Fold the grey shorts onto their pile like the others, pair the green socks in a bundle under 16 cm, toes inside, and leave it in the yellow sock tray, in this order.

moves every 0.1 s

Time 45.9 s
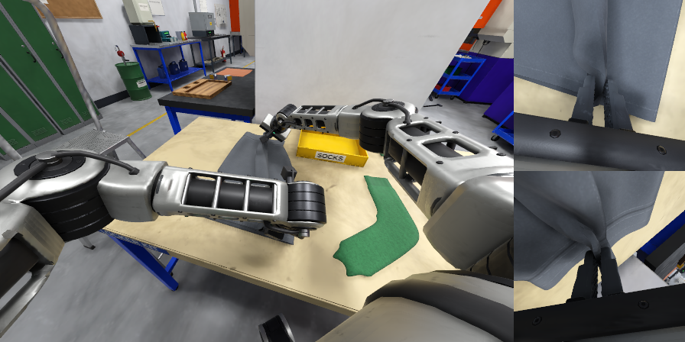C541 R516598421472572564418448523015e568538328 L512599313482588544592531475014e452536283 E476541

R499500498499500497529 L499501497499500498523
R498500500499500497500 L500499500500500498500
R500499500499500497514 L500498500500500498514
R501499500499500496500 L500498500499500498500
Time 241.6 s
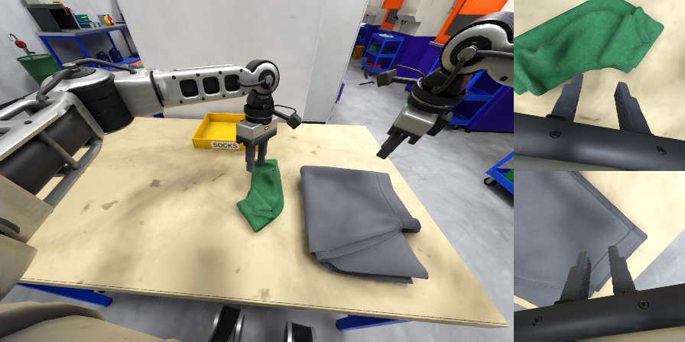C545 R582564332502598517566486574023e622516263 L505581336495598481442481420039e442527317 E511545

L499501511503492498500
L500500511503492497500
L500500512502492497500
L501500513502492498503
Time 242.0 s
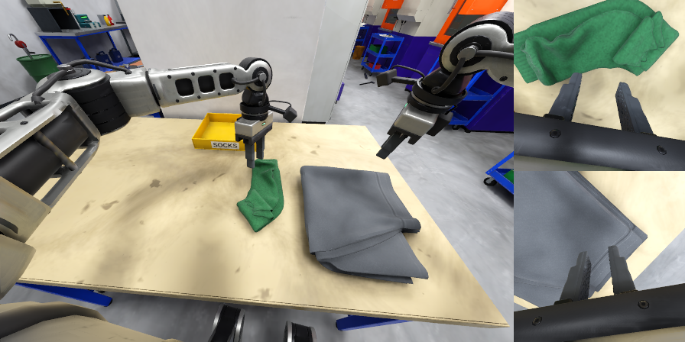C545 R582564332502598517566486574023e622516263 L505581342501599484453487413045e440527317 E511545

L501500513503492498500
L501500513503492498500
L502500513503491498500
L502500513503491498500
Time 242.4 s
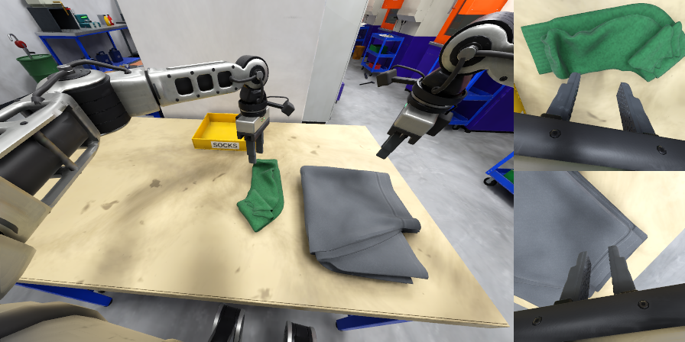C545 R582564332502598517566486574023e622516263 L505581348506599489465492407045e440528317 E511545

L502500514503492498500
L502500514502492497503
L504500514502492497500
L504500514503492498500
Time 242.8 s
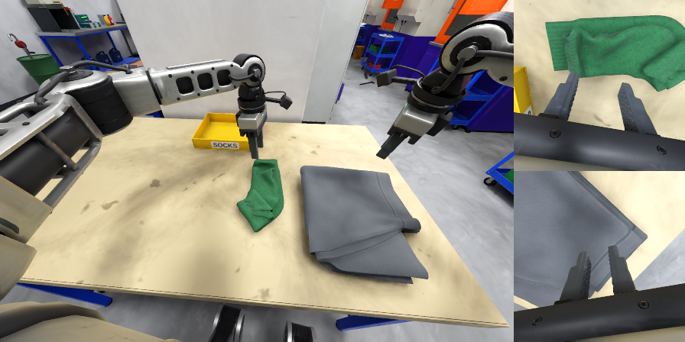C545 R582564332502598517566486574023e622516263 L506581354511599494476496403048e441528317 E511545

L504500513503493498500
L503500512502494498500
L502500509502495499500
L502500506501497499500
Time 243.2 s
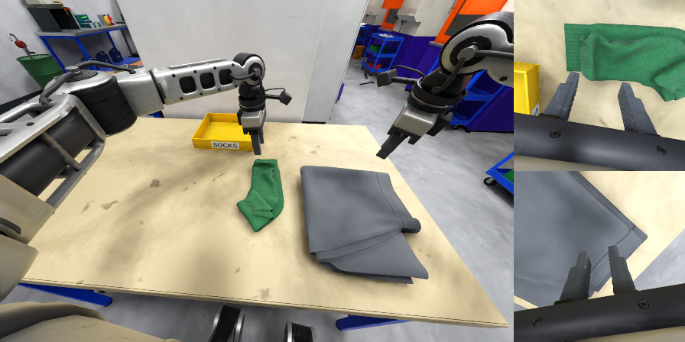C545 R582564332502598517566486574023e622516263 L508581358513599498485500401048e442528317 E511545

L501500503501498499500
L500500501
L500500500500500500500
hold
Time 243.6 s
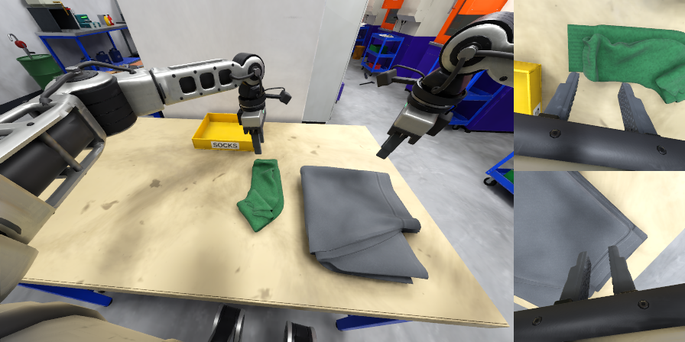C545 R582564332502598517566486574023e622516263 L508581359514599498486500401048e442528317 E511545

hold
L501502501
L502504502500499501503
L504508504499498501500
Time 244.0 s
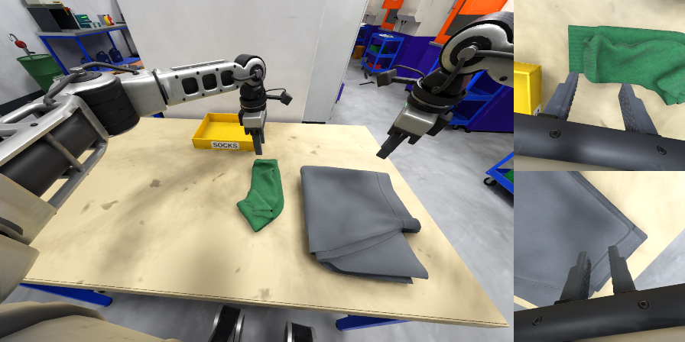C545 R582564332502598517566486574023e622516263 L508582360513599498487500401051e443529317 E511545

L505511505499497501500
L506513505499496501500
L506515505499496501500
L505516504499496501500
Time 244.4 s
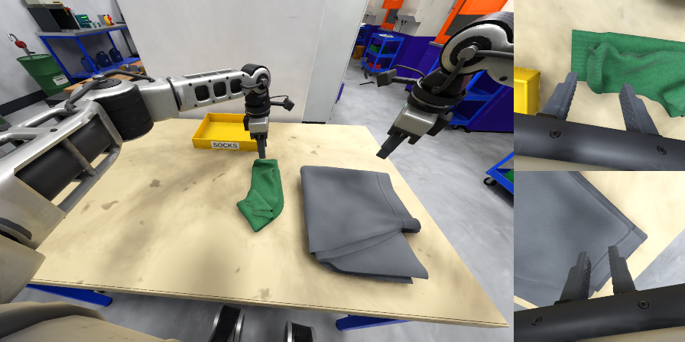C545 R582564332502598517566486574023e622516263 L511588362512599497492498400051e448531318 E511545

L504516504499496501500
L503516504500496501500
L503516503500497501500
L501516501
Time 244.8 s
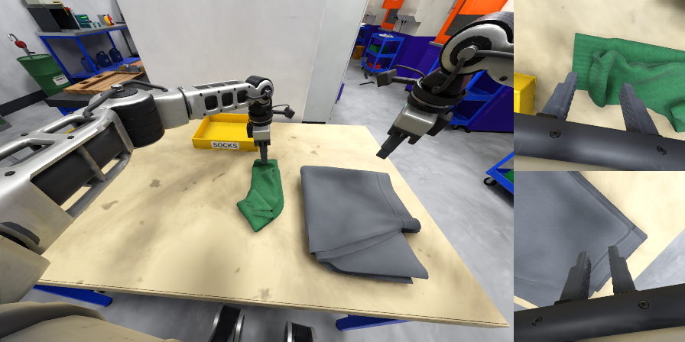C545 R582564332502598517566486574023e622516263 L512594363511599496497497400051e452534318 E511545

L501516501
L501515501
L500513500
L500510500
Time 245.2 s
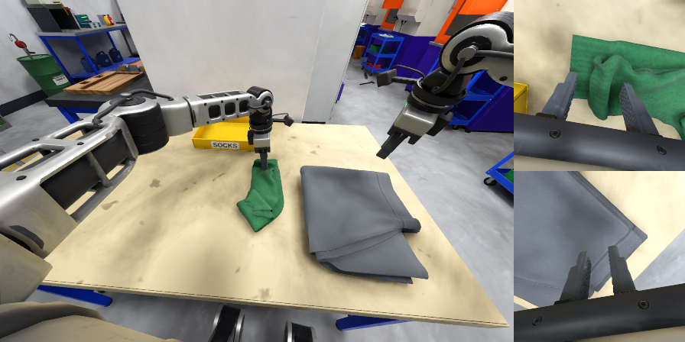C545 R582564332502598517566486574023e622516263 L512601363510599496497497400051e453538317 E511545

L500507501
hold
hold
hold
L500501500
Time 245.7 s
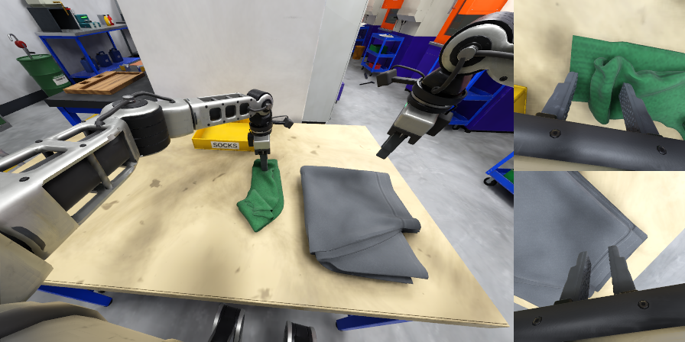C545 R582564332502598517566486574023e622516263 L512603364510599496497497400051e454539317 E511545

L500503500
L500504500
L500504499
L501504499
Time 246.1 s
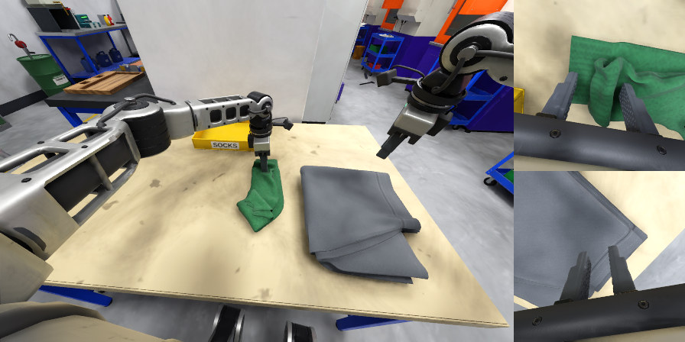C545 R582564332502598517566486574023e622516263 L512604363510599496497497400051e454539317 E511545

L501504500
L501504500
L500504500
L500505500
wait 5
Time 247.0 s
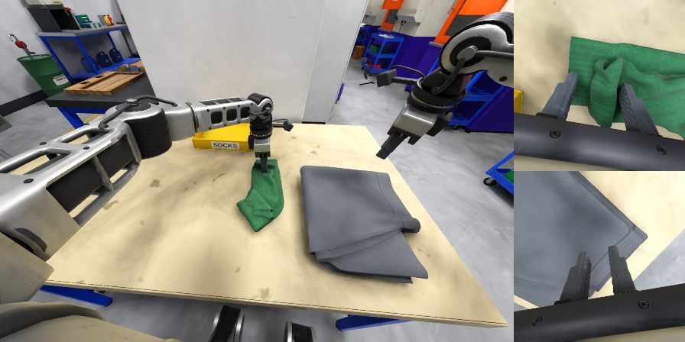C545 R582564332502598517566485574023e622516263 L513605364510599497497497400051e454540317 E511545

hold
L500504500
L500504499499500500496
L500504498
L500504497499500500495
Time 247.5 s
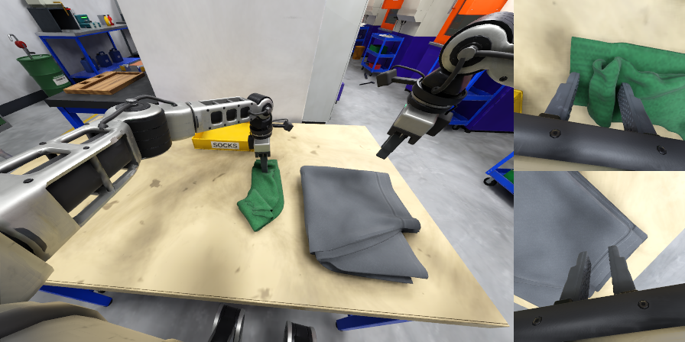C545 R582564332502598517566485574023e622516263 L513605363510599497497497400043e454540317 E511545

L500504497
L500504497499500500494
L500505496
L499505496500500500495
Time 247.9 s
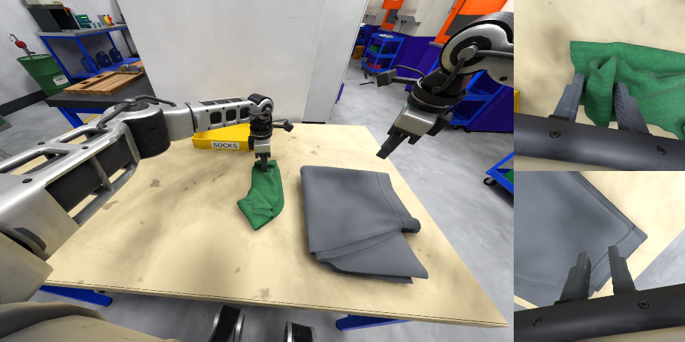C545 R582564332502598517566485574023e622516263 L513605362511599497497497400032e454540317 E511545

L499504496
L499504497499500501494
L500505497
L500505497499500500494
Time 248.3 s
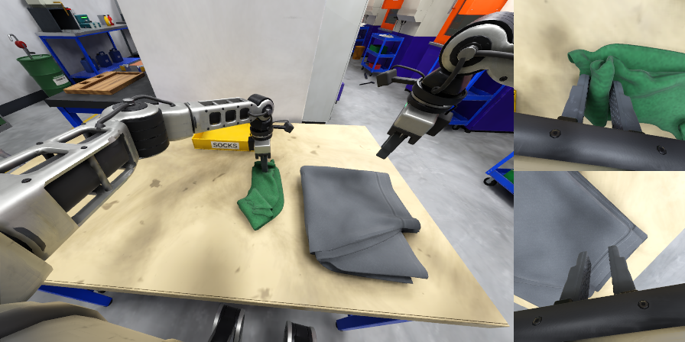C545 R582564332502598517566485574023e622516263 L513605361510599496497497400020e453540317 E511545

L499504496
L499505496500500500495
L500505496
L499505497499500500494
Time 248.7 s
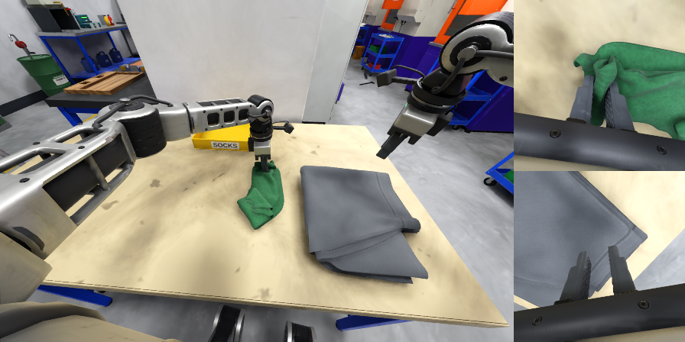C545 R582564332502598517566485574023e622516263 L513605361510599497497497400015e452540317 E511545

L499505497499500500500
L499505497500500500497
L499505496
L499505496
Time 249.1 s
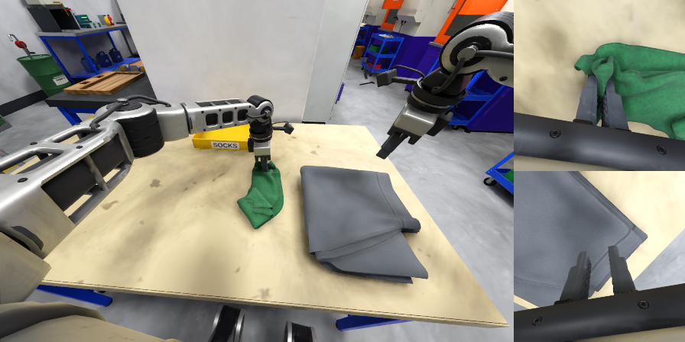C545 R582564332502598517566485574023e622516263 L513605359511599497497497400007e451540317 E511545

L499505496499500501500
hold
hold
hold
L499506498
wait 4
L500501499
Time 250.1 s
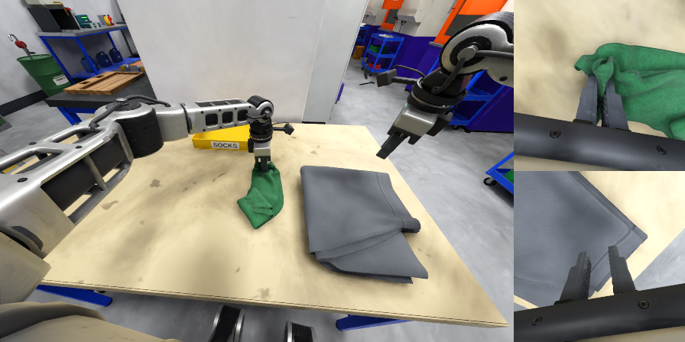C545 R582564332502598517566485574023e622516263 L513605359510599497497497400007e450540317 E511545

L499501498
L499498498500499501500
L499493497501499501500
L500489497501500501500
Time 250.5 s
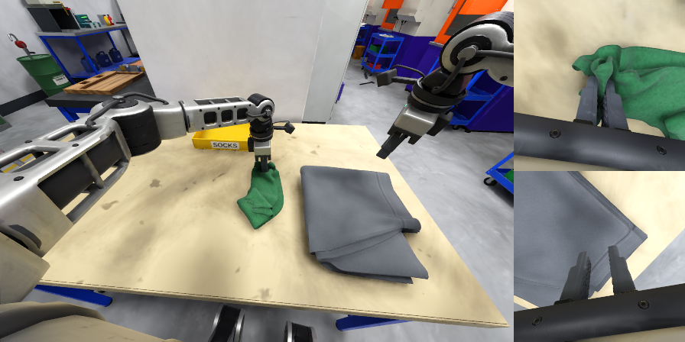C545 R582564332502598517566486574023e622516263 L512603358509600497498497400007e450539317 E511545

L499488497501500501500
L499488496501500501500
L500488495501500502500
L500488495501501502500
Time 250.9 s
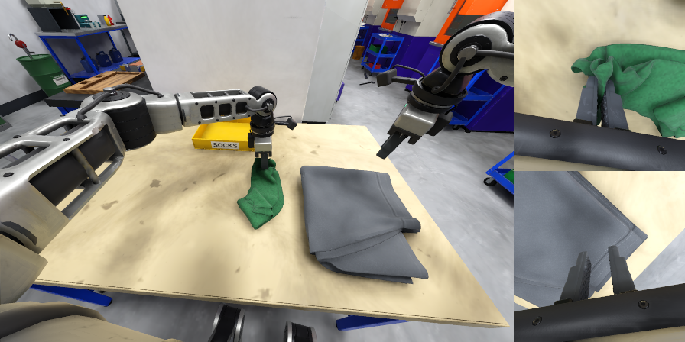C545 R582564332502598517566486574023e622516263 L512598356507600499498499400007e448536317 E511545

L500489494502501502500
L500489493502502502500
L500489492501503502500
L500490492501504502500
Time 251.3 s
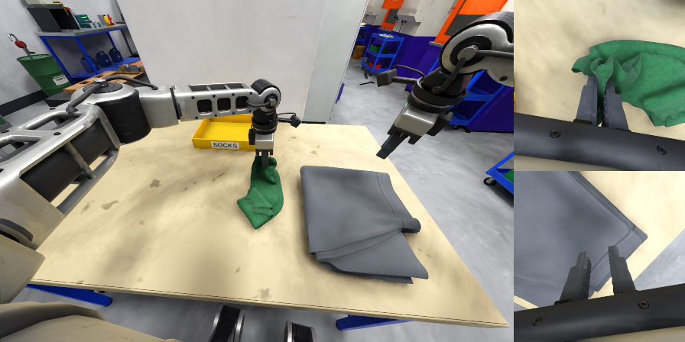C545 R582564332502598517566486574023e622516263 L512593353504600501494501400007e447532318 E511545

L500490491501504501500
L500491490501503501500
L500491490502503502500
L500492490502503502500
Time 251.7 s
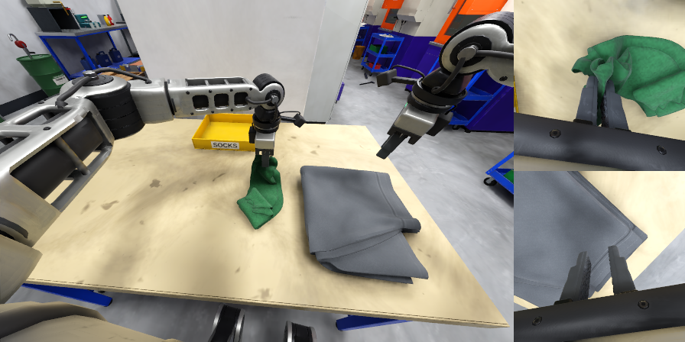C545 R582564332502598517566486574023e622516263 L512589348502600504489504401007e445530317 E511545

L500493490501504502500
L500494489501504501500
L500494489502505500500
L499494489502505500500
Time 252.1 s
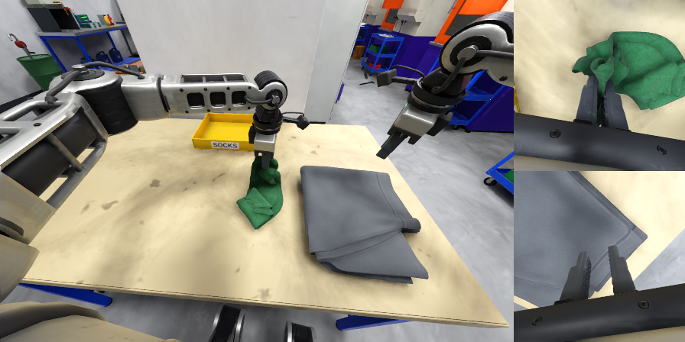C545 R582564332502598517566486574023e622516263 L512586344501600506482506402007e444528317 E511545

L499494488502505499500
L499495488502506499500
L498495488502506500500
L498496487502505500500
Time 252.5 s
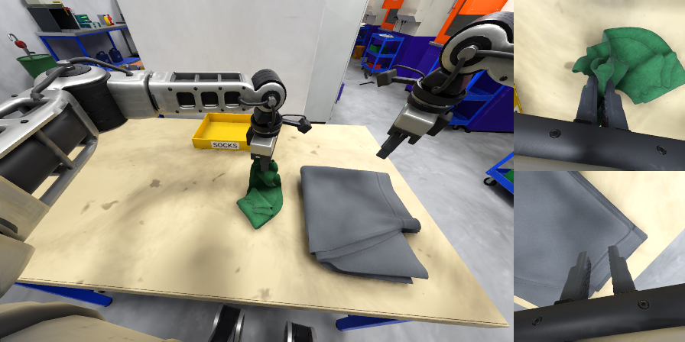C545 R582564332502598517566486574023e622516263 L511584338502600509474509404007e440526317 E511545

L498497487502505499500
L497497488502505499500
L497498488502505500500
L497499488502505500500
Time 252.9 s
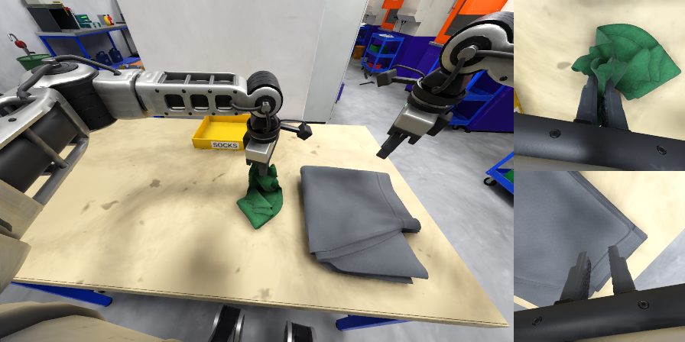C545 R582564332502598517566486574023e622516263 L510583334504599512468513406007e437525316 E511545

L497501488501505499500
L496502488501506499500
L495502488501506499500
L495503488502505499500
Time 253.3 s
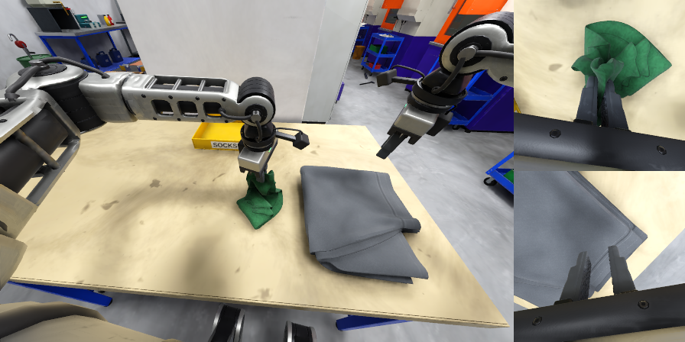C545 R582564332502598517566486574023e622516263 L508583328507599514459516410006e433526315 E511545

L496504488502505499500
L495505489501505500500
L494505489501505500500
L494505489502505499500
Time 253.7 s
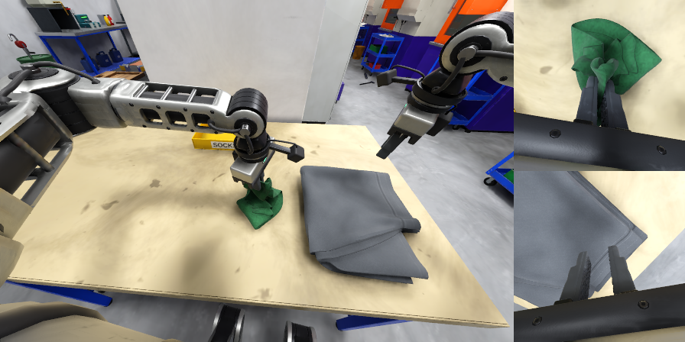C545 R582564332502598517566486574023e622516263 L506586323509598516453518414006e430527314 E511545

L495505489502505499500
L495505490501504499500
L494505491501504499500
L494506491501503499500
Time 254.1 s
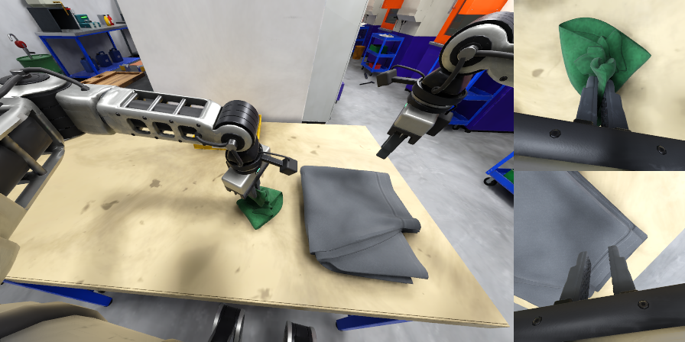C545 R582564332502598517566486574023e622516263 L504588318511598518448521417006e426528313 E511545

L494507491501503499500
L494508491501503499500
L494508492501503500500
L494508492501503500500e494500498
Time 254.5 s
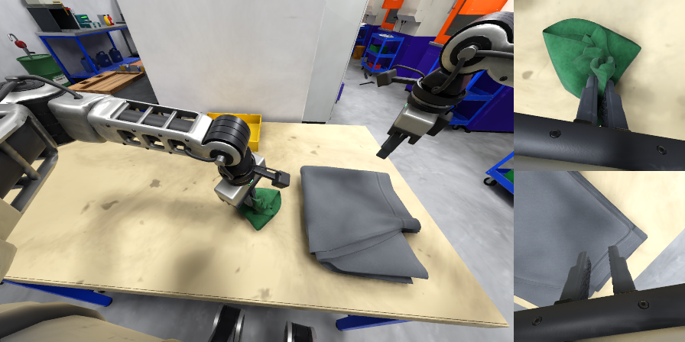C545 R582564332502598517566486574023e622516263 L502591315513597519445523420006e423530312 E511545

L494508492501503499500
L494508493501502499500
L495508494501502500500
L497506496
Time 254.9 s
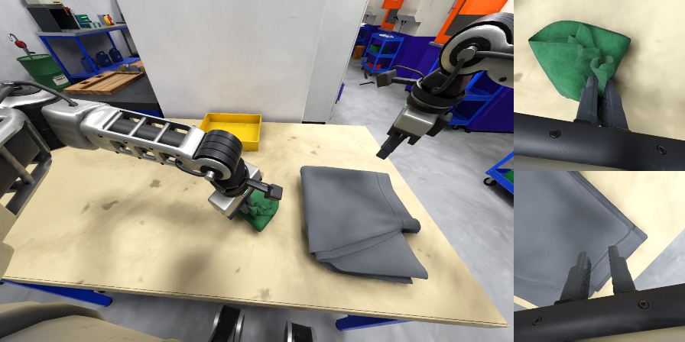C545 R582564332502598517566486574023e622516263 L499595312514597520442525422006e420531311 E511545

L497503497500501499500
hold
L499501500
hold
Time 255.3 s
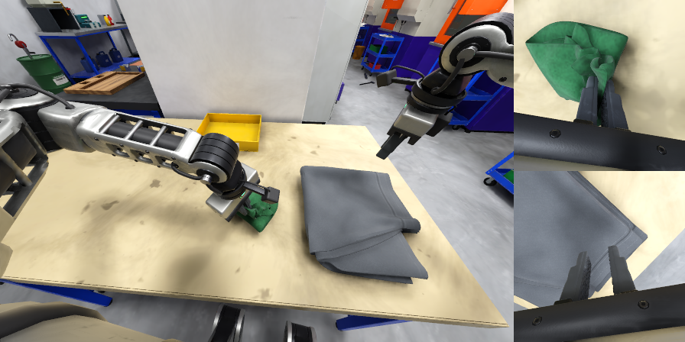C545 R582564332502598517566486574023e622516263 L498595311516597520442525423006e419532310 E511545

hold
L501500499
L502500497501499501500
L503500496501498501500
L504501495500497500500
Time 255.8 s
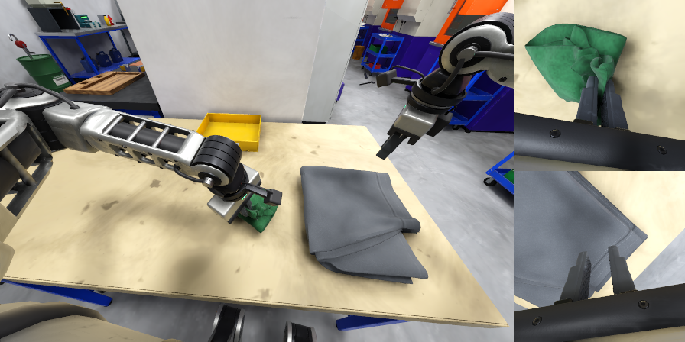C545 R582564332502598517566486574023e622516263 L499595310514597521443525422006e421532311 E511545

L504502494500497500500
L503503493501497500500
L501504492
L500504491500501500500
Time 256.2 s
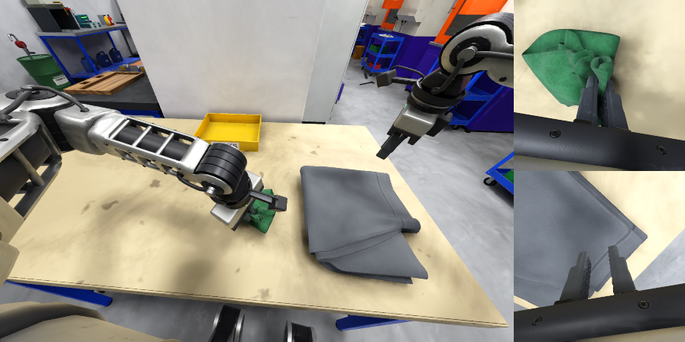C545 R582564332502598517566486574023e622516263 L500597307514597522446526420006e423533312 E511545

L499505492500502500500
L498506493500502500500
L498505495
L499503496
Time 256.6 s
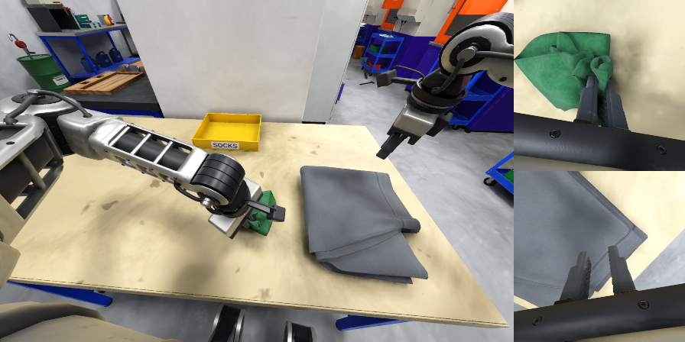C545 R582564332502598517566486574023e622516263 L500599305514597522444526421006e423535312 E511545

L499502498
hold
L500500500
hold
L500500500500501500518
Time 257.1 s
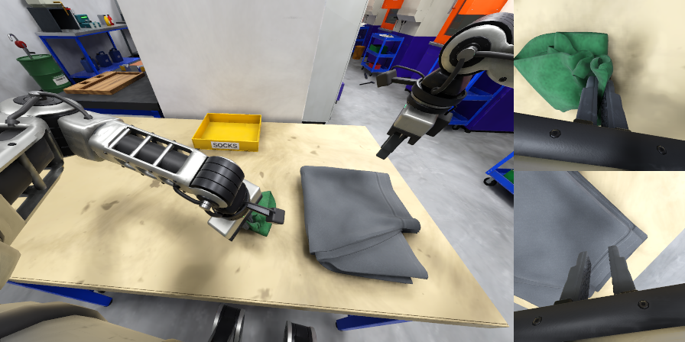C545 R582564332502598517566486574023e622516263 L500599304514597522444526421006e423535312 E511545

L500499500
L499498500499500499517
L499496499
L499494498
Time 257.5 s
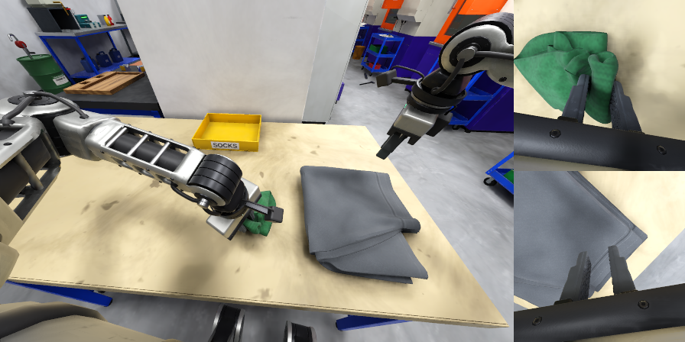C545 R582564332502598517566486574023e622516263 L499598304515597521444526421026e422535311 E511545

L499490497500500501500
L498487497499500501505
L498486498
L498487499499500501505
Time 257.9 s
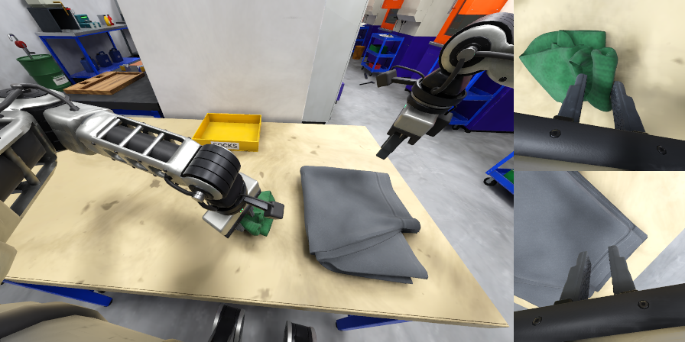C545 R582564332502598517566486574023e622516263 L499593303515597520444525421031e422532311 E511545

L497488499498499502500
L496489501498499502506
L495489503498498502500
L495489504497498502505
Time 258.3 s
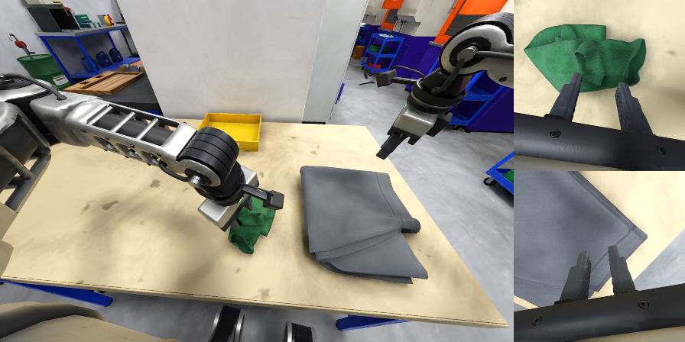C545 R582564332502598517566486574023e622516263 L497588303512598517445521419042e421529311 E511545

L494489506497498502500
L493490507497499502505
L493490507497499501500
L494490507497498501506
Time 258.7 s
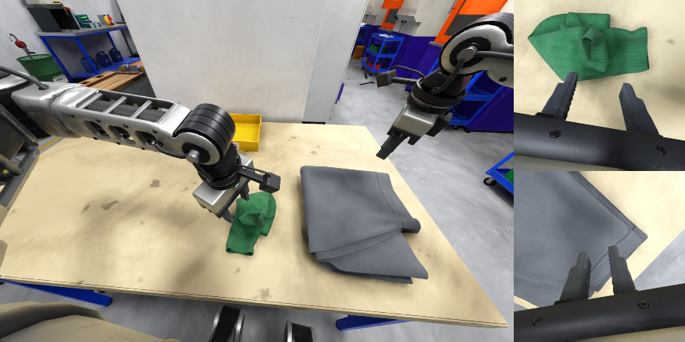C545 R582564332502598517566486574023e622516263 L494584306509599513446516417052e418526309 E511545

L493491507497498502500e497493497
L493492507498498502504e496492497
L493493507498498502500
L493494507498498502504
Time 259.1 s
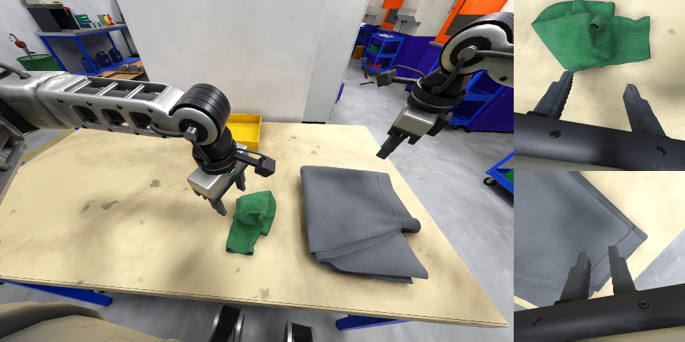C545 R582564332502598517566486574023e622516263 L491580309506599509448511415062e416523308 E511545

L493495508498498501500
L493495508498498501504
L492495508498498501500
L492495508499498501504
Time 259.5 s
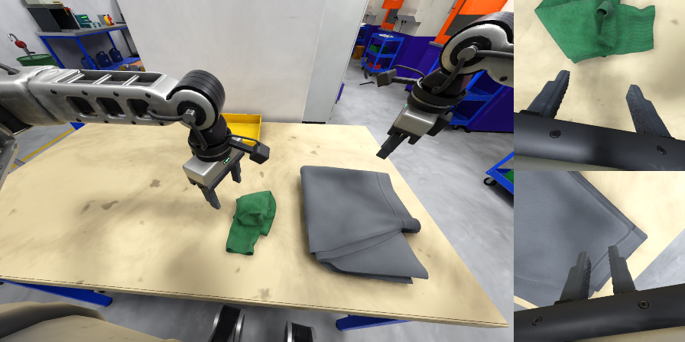C545 R582564332502598517566486574023e622516263 L489578312504600507450508414070e414522307 E511545

L492495508499497501500
L492495508498497501504
L492496508498498501500
L492496509499498501504
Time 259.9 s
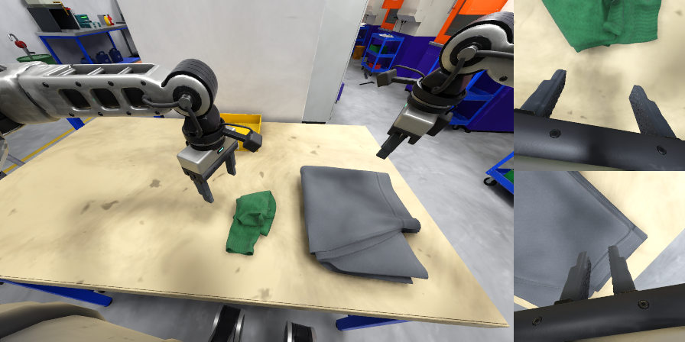C545 R582564332502598517566486574023e622516263 L484576315503600504454505411078e411522305 E511545

L491496510499497501500
L491497510498497501504
L491498509498498501500
L491498509499498501503
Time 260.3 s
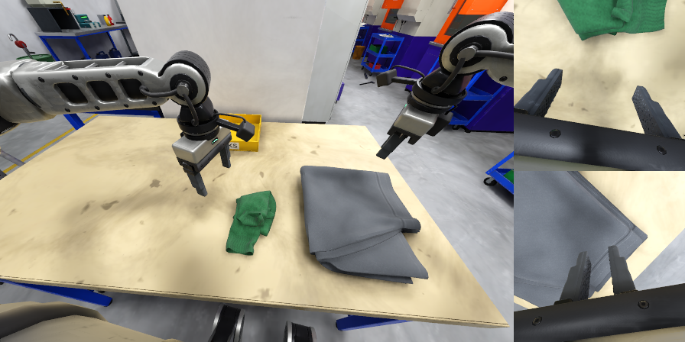C545 R582564332502598517566486574023e622516263 L481574320501600502457502410086e409522304 E511545

L492498509499498500500
L493499509499498500500
L494500506
L496500504499499501500
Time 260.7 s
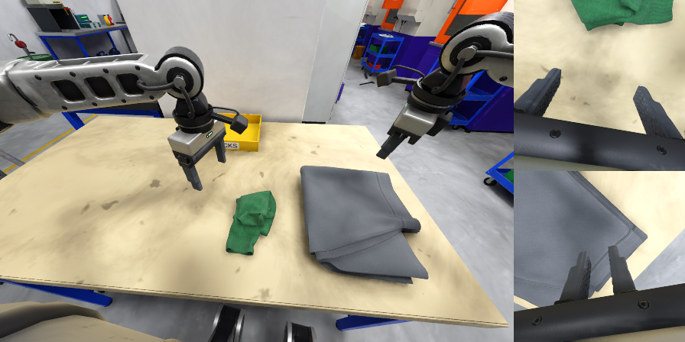C545 R582564332502598517566486574023e622516263 L477574323501600500459501409089e408522303 E511545

hold
hold
L500500500
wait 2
L503500500
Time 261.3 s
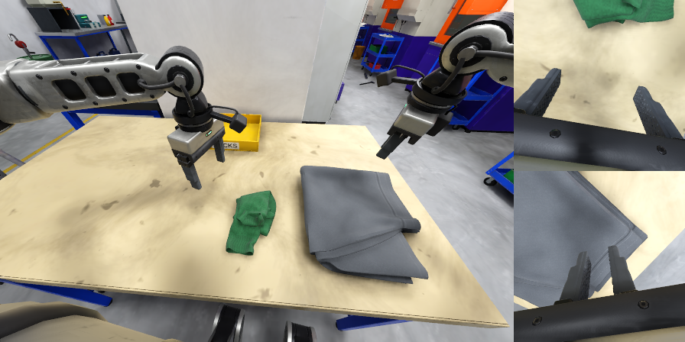C545 R582564332502598517566486574023e622516263 L477574324500600500460500408089e408522303 E511545

L507500499500500500497
L511501498
L515502498499501500495
L517504498499501501500
